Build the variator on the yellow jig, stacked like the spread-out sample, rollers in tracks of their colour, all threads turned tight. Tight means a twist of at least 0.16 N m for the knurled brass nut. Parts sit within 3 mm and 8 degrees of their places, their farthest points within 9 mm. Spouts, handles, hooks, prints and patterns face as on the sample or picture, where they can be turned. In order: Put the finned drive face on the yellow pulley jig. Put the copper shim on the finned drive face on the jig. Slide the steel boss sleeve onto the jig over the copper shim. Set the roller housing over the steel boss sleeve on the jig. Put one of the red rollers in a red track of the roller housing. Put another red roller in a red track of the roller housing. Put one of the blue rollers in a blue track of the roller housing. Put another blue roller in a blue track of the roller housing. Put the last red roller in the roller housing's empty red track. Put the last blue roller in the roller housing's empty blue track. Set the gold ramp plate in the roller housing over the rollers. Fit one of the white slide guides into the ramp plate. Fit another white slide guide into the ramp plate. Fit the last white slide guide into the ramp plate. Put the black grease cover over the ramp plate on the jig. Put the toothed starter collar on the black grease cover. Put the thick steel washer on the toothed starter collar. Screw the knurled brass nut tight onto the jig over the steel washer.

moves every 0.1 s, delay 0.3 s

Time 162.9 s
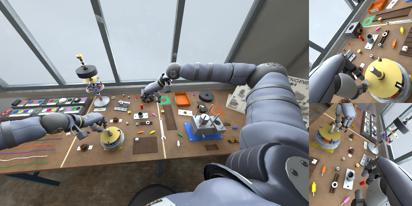C545 R495603359500600500402500517020t517522606i517572608m506543574r490540566l479539560e594545329 L430621327502600505452505412000t515464624i516445626m507457574r490460566l479461560e372541246 E476545

L499502501500497500500t500497499i500503499
L498504501500497500500t501495498i501506498m500500499r500500498l500500498e501502502
L498507501m500500497r500500497l501500497e500501501
L499508500500497500500r500500497
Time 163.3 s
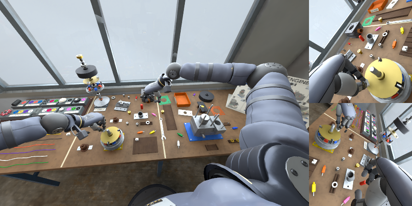C545 R495603359500600500402500517020t517522606i517572608m506543574r490540566l479539560e594545329 L430622327501600505453505412000t515460625i517448626m507457574r490460566l479461560e372542246 E476545

L499509500500491500500t501492497i501509497m500500497r500500497l500499498
L499509500500488500500i501508497m500500497l500499498
L499509499500489500500m500500497r500499498
L499509500499492500500r500499498l500500498
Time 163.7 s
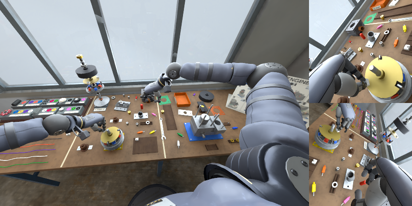C545 R495603359500600500402500517020t517522606i517572608m506543574r490540566l479539560e593545329 L430624327501600505458505409000t515461624i517449625m507457571r490460563l479461557e372544247 E476545

L499509500499495500500
L498507500
L498503499499499500500
L499495499499499500500
